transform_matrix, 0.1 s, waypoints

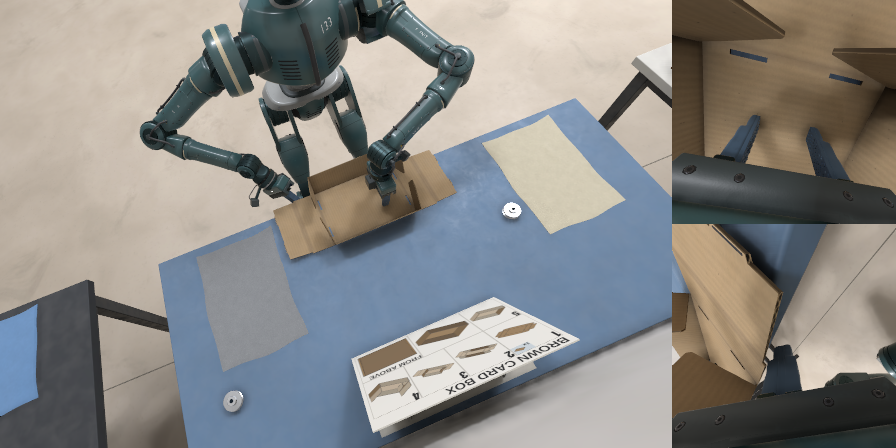R 343 -189 756, 52 47 -71, -52 -48 -70, 0. L 450 56 795, 0 -1 -100, 100 -4 0, 60. Base. Camera 945 -194 1776, -43 7 -90, 40 91 -11
right matrix: 0.675 -0.523 0.520 0.343 -0.738 -0.485 0.469 -0.189 0.006 -0.701 -0.713 0.756; gripper: 0.000
left matrix: 0.041 0.999 0.000 0.450 0.999 -0.041 -0.008 0.056 -0.008 0.001 -1.000 0.795; gripper: 0.060
base: 0.000 0.000 0.000

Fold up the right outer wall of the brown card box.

right matrix: 0.675 -0.523 0.520 0.351 -0.738 -0.484 0.470 -0.196 0.006 -0.701 -0.713 0.787
left matrix: 0.043 0.999 0.014 0.450 0.999 -0.043 -0.007 0.056 -0.006 0.015 -1.000 0.788
